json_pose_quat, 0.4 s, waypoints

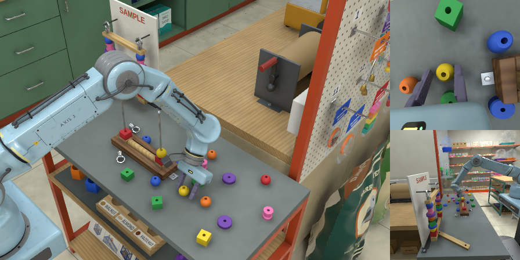R 538 -170 15, -50 0 -87, 0 100 0, 44. Camera -66 -765 963, 57 51 -65, 68 -73 2
{"arm": {"position": [0.538, -0.170, 0.015], "rotation": [0.259, 0.000, -0.966, 0.001], "gripper": 0.044}}

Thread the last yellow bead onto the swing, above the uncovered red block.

{"arm": {"rotation": [0.258, 0.000, -0.966, 0.001], "gripper": 0.004}}
